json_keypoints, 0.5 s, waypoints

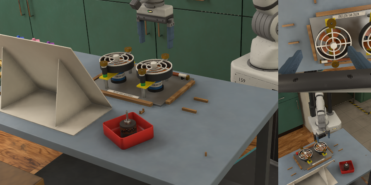R 535 -121 194, 1 0 -100, 19 -98 1, 100. Base. Camera 1481 894 699, -58 -68 -44, -74 67 -7
{"arm": {"points": [533.3, -120.5, 313.8, 523.5, -62.2, 193.5, 546.5, -179.6, 194.2]}, "base": [0.0, 0.0, 0.000]}

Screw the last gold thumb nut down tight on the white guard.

{"arm": {"points": [464.5, -103.2, 335.0, 453.4, -39.9, 214.7, 478.2, -167.1, 215.3]}, "base": [0.2, 0.0, 0.000]}
